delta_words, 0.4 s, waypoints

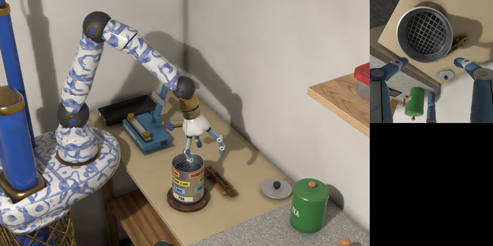R 57 1127 1484, 27 96 -7, 68 -14 72, 103, tips 0 -60 147, 51 30 147, -51 29 147. Base. Camera 1333, 0 56 83, 100 1 0

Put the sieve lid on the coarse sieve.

R right 94 down 27 away 13 ccw 3 tipright 1 close 29t500509500i484490500m517490500 B500500500
